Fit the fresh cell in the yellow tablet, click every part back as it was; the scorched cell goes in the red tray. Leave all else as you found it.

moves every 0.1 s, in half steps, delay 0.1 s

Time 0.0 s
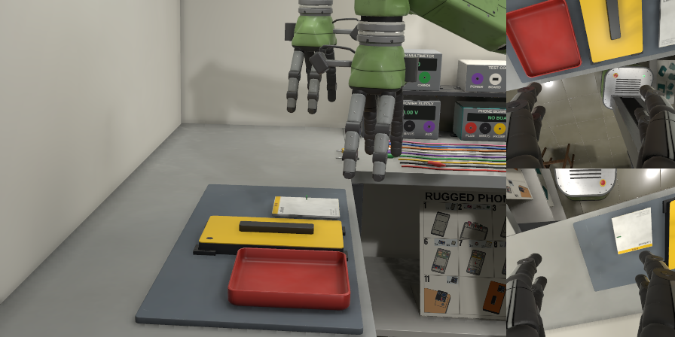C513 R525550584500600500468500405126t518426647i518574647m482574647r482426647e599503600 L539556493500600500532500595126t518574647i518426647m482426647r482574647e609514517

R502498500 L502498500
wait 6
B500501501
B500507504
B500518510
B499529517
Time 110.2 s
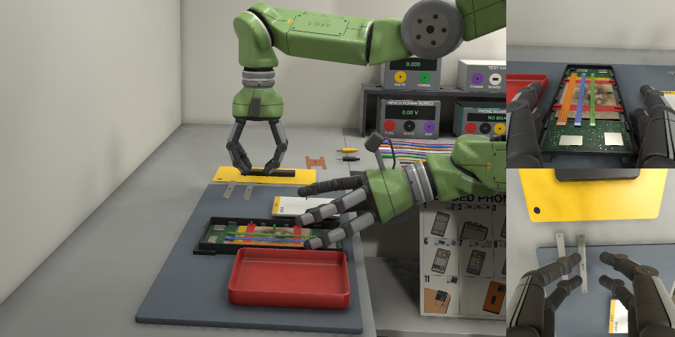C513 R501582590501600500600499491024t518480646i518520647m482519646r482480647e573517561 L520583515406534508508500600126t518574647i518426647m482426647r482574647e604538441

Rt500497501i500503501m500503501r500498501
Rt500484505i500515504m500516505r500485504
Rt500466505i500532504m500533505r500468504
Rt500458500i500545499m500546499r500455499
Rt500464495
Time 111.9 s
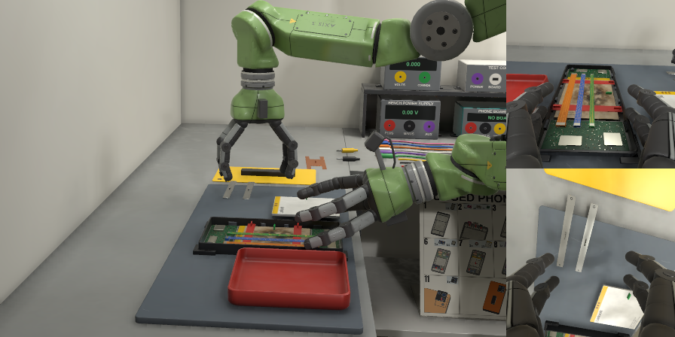C513 R501582578501600501597499524094t518444647i518553647m482554647r482447647e575517557 L520582516406533508508500600099t518557647i518442647m482428647r482559647e604538441

R499502452498450500500t500507500i500489495m500489497r500511495 Lt500475500i500546495m500551500r500454495
R501502452500450500500t500508499i500489490m500489493r500511490 Lt500454493i500568478m500575485r500432479
R501504452500450500500t500508498i500488485m500488487r500512485 Lt500458490i500556475m500578480r500428474
R499502452500452500500t500508495i500489489m500488487r500511489 Lt500526500i500459504m500507498r500502499
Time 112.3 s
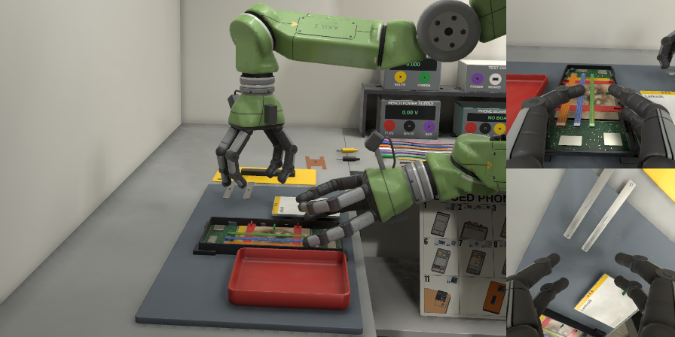C513 R501583568500600501582499557069t518453646i518538640m482539642r482462640e576517554 L520582515406533508508500600009t518522645i518497637m482437648r482555647e604538441

R499504452500452500500t500509492i500489494m500490491r500511494 Lt500541504i500439515m500489496r500506499
R497504450500452500500t500509489i500490498m500490496r500510498 Lm500460502r500514498
R497502448500452500500t500511489i500490499m500491499r500511499 Lm500482499r500511499
R499500450498450500500t500509492i500488499m500488499r500512499 Lr500507499
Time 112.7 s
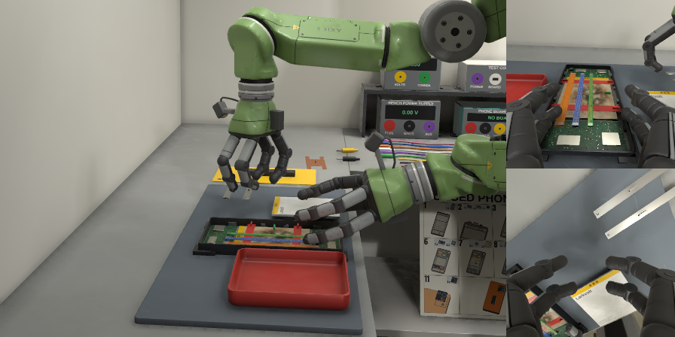C513 R500584558501600501557499582043t518465636i518524631m482526631r482476631e576517550 L520583515406534508508499600092t518555647i518447648m482448647r482556647e604538441

R501502454498450500500t500507497i500495500m500490500r500505500 Lr500505499
R501502454498452502500t500506499i500495500m500495500r500505500 Lr500503499
R499502452500452502500t500505500i500497500m500496500
R499502448500462500500t500508500m500498500 Lr500500499
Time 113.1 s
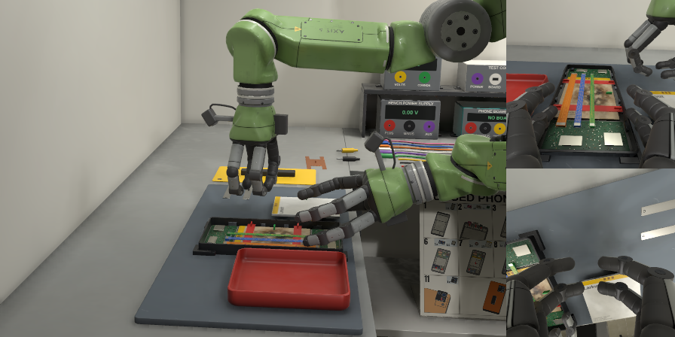C513 R500584548500600500525500597025t518475631i518516631m482516631r482484631e577516547 L520583515406534508508500600097t518556647i518444647m482444647r482561646e604538441

R497502444500474500500 Lr500497501
R497502438t500506500 Lr500496501
R495500434498496500500t500505500
R495498434t500503498i500494497m500494497r500506497 Lr500497501
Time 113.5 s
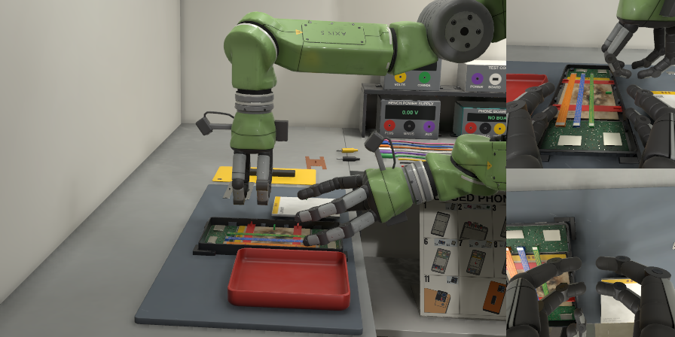C513 R499585536500600501509499600015t518483631i518514630m482514631r482486631e576516544 L520583515406534508508500600097t518556647i518444647m482444647r482559646e604538441

R495498436t500501500i500499500m500499500r500500501 Lr500497501
R503500436t500501501i500501501m500501501r500499501 Lr500497501
R513500438t500501501m500503501r500497501e502496480 Lr500497500
R531502455 Lr500497500
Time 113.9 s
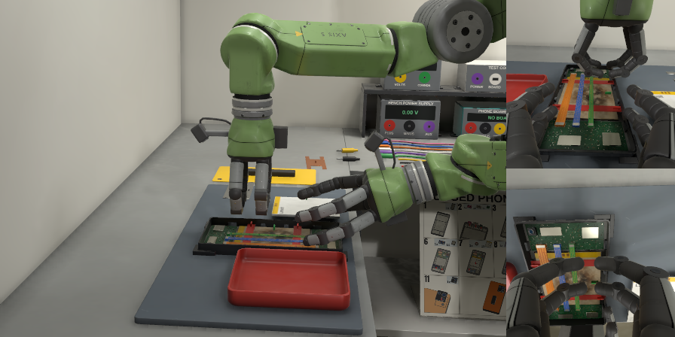C513 R499585522500600500508500600011t518486631i518513630m482513631r482487631e574516539 L520582515406534508508500600097t518556647i518444647m482444647r482557647e604538441

R547506471i500501500
R542514487
R526516495 L502500500
R512514498500500500500
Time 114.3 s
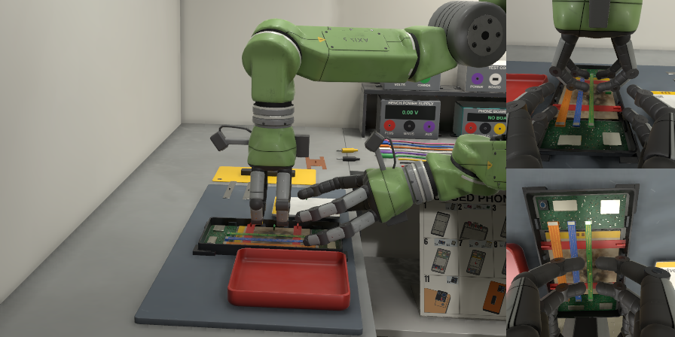C513 R507587517500600500508500600012t518486631i518514631m482514630r482486631e580518538 L520582515406533508508500600097t518556647i518444647m482444647r482555647e604537442

hold
R500500500
Lr500500501
Lr500501500
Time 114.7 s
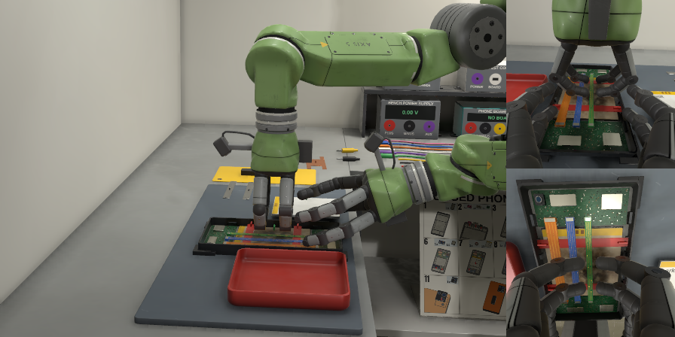C513 R507589517500600500508500600012t518486631i518514631m482514630r482486631e581518538 L520583515406534508508499600097t518556647i518444647m482444647r482556647e604537442

hold
R502502500e500510500 L500500500e502512496
R500510496 L498504498
R500516496 L496508496
R498514498 L496510496
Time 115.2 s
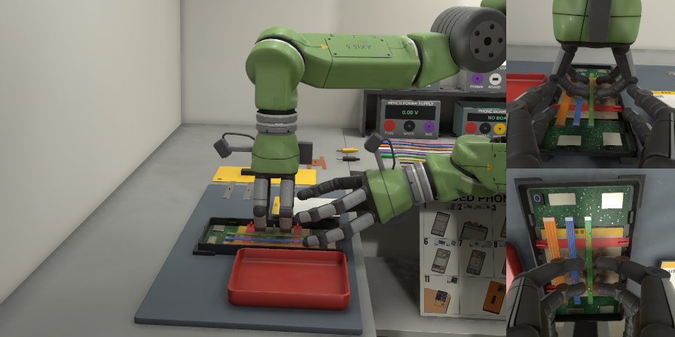C513 R507590517500600500509500600012t518486631i518514631m482514630r482486631e581520538 L520583515406533508508499600097t518556647i518444647m482444647r482556647e604539441

R502514500 L498512496
R500506500 L498514496
L498516498
Lr500499501
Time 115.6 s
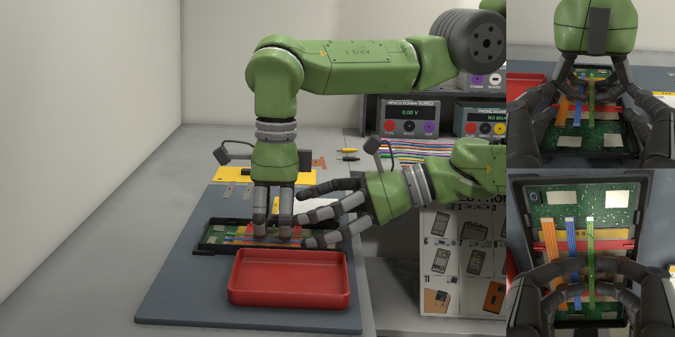C513 R507592516500600500508500600012t518486631i518514631m482514630r482486630e580520538 L519583515406533509509498600097t518556647i518444647m482444647r482557646e604539441

L498514496
Rt500499500
hold
Rt500505500i500495500m500495500r500505500 Lm500499499
R500502500t500505500
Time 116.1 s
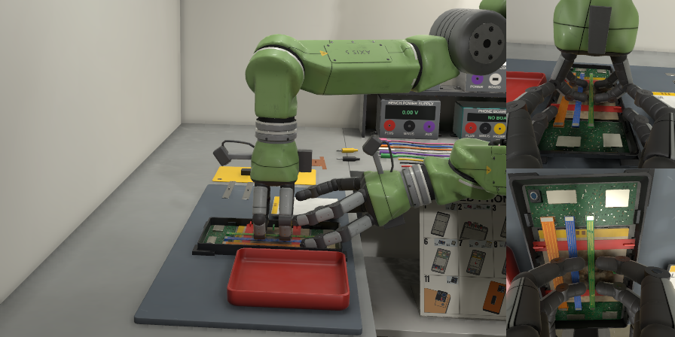C513 R507592516500600500509500600012t518486630i518514631m482514630r482486630e580520538 L519583515406533509509497600097t518556647i518444647m482444647r482556646e604539441

Ri500495500m500495500
Rt500503500m500498500r500504500
Rt500503501i500501500m500501500r500504501
Rt500501501i500501500m500501500r500505501 Lr500500501
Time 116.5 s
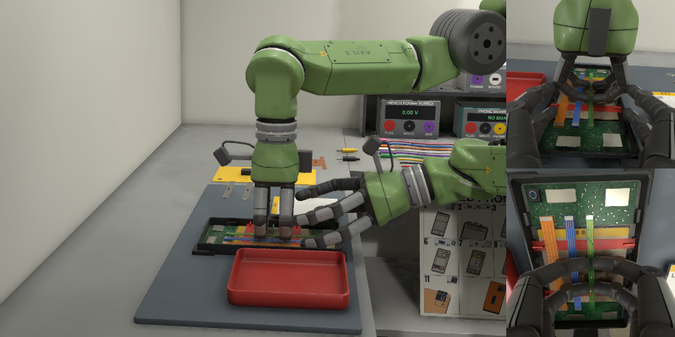C513 R507592516500600500509500600002t518492631i518510631m482510631r482492630e580520538 L519583515406533510509497600097t518556647i518444647m482444646r482556646e604539441

Rt500501498i500495497m500495497r500503497 Lm500498500
R500498502t500501498i500493497m500493497r500503497
R500494502t500501498
R500490500m500495497r500504497
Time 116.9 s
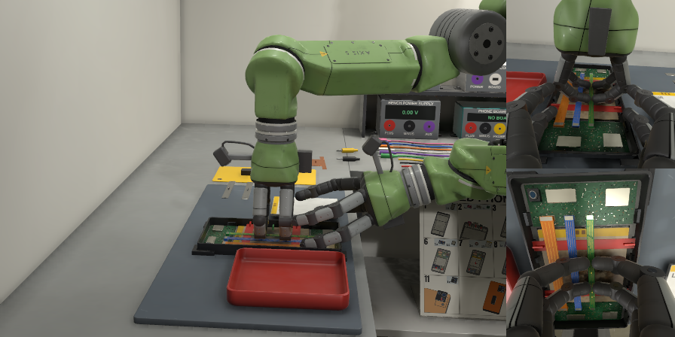C513 R507592516500600500509500600002t518492631i518509631m482509631r482492631e580520538 L519583515406533509509497600097t518556647i518444647m482444646r482557647e604539441

R500486500i500495497
R500488500 Lm500499500r500500501
R500490500
R498492500
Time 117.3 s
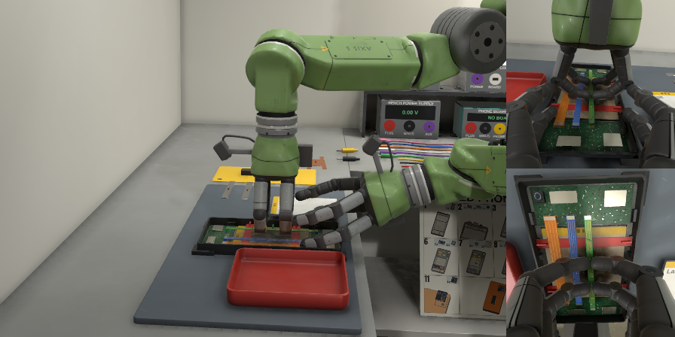C513 R507590516500600500508500600001t518492630i518508630m482509630r482492630e580520538 L519583515406533510509497600097t518556647i518444647m482444647r482557647e604539441

R500492500
R500492502
R500494502
hold
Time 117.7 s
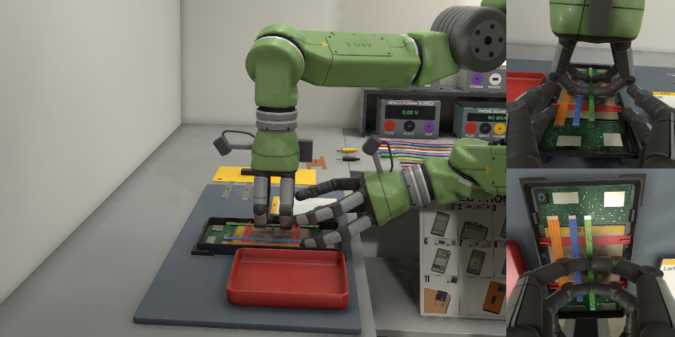C513 R507588516500600500508500600001t518492630i518508630m482509630r482492630e580519538 L519583515406533509509497600097t518556647i518444647m482444647r482557647e604539441

hold
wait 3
R498502502
Lm500498500r500499500
hold
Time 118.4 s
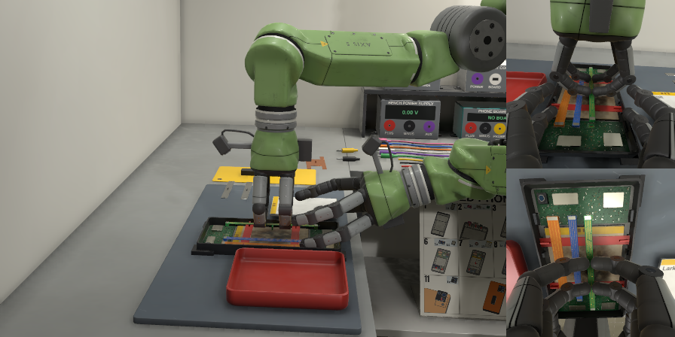C513 R507588516500600500509500600001t518492630i518508630m482509630r482492630e580519538 L519583515406533509509497600097t518556647i518444647m482444647r482557647e604539441

hold
R480492506
R460486513500504500500
R453484529500518500500
R463488545500534500500
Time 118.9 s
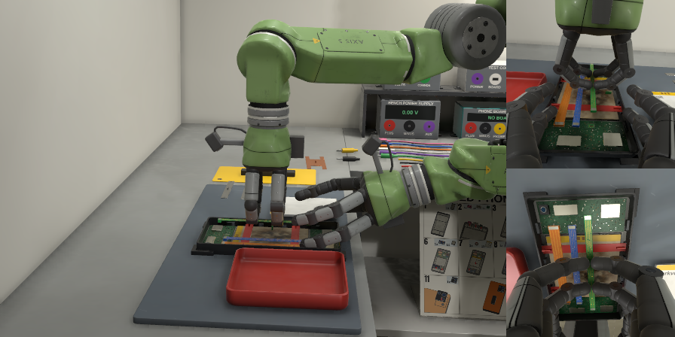C513 R503587517500600500509500600001t518492630i518508630m482509630r482492630e576518538 L519583515406533509509497600097t518556647i518444647m482443647r482556646e604539441

R481494554500548500500
R495498554500558500500i500497498m500496498r500503498
R501500554500562500500
R497500554500564500500m500497498
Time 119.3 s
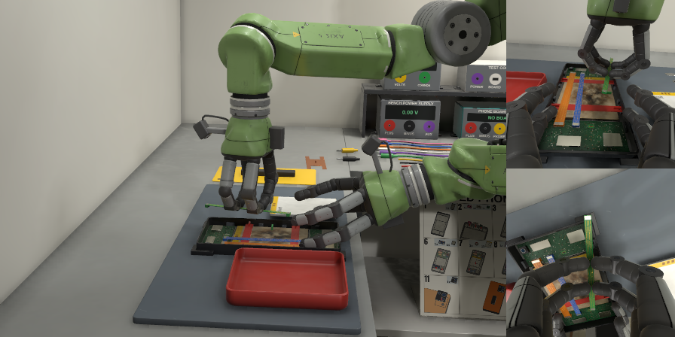C513 R498585528500600500540500591001t518492630i518508630m482509630r482492630e573517541 L519583515406533509509497600097t518556647i518444647m482443647r482556646e604539441

R487500552500564500500t500501499 Lm500499499
R477500548502564500500m500497499r500502499
R469502543502562500500i500498499
R465502539500562500500 Lr500500501
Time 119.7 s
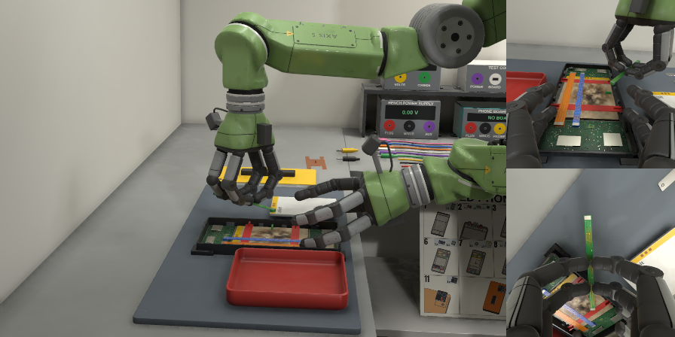C513 R494585539500600500581500559001t518491630i518508630m482509630r482492630e570518545 L519583515406533509509497600097t518556647i518444647m482444646r482556646e604539441

R461502537500564500500
R459502533502562500500
R459502531502560502500
R461506527500554502500 Lm500499500
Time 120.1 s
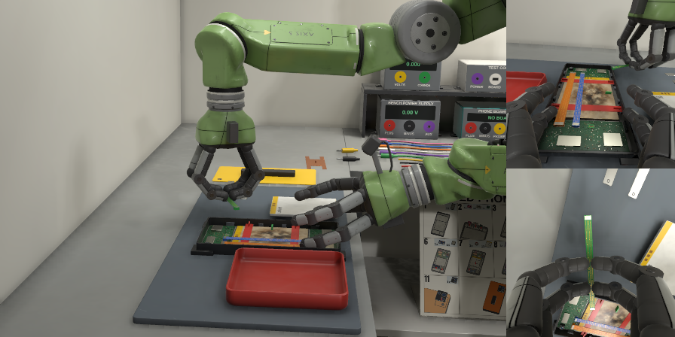C513 R487586546501600500597499523001t518491630i518508630m482509631r482492630e563517547 L519583515406533509509497600097t518556647i518444647m482444646r482557647e604539441

R465514527500540500500
R469522523500524500500
R482526514
R494528504500504502500 Lm500498500
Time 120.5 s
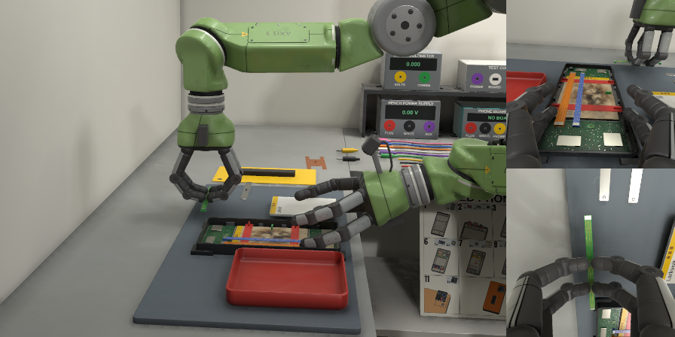C513 R479589552501600500600499493001t518491630i518508630m482509631r482492630e555514549 L519583515406533509509497600097t518556647i518444647m482444646r482557647e604539441

R500522500
R500514500
R502512500
R502512500
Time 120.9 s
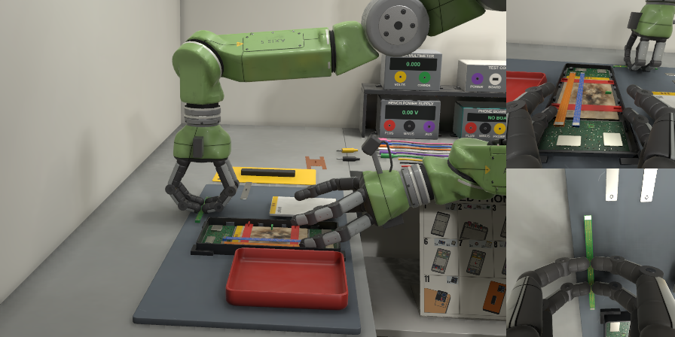C513 R478593552500600500600500491001t518491630i518508630m482509630r482492630e553515549 L519583515406533509509497600097t518556647i518444647m482444647r482557647e604539441

R502514500 Lr500499500
R502516500
hold
R504516500
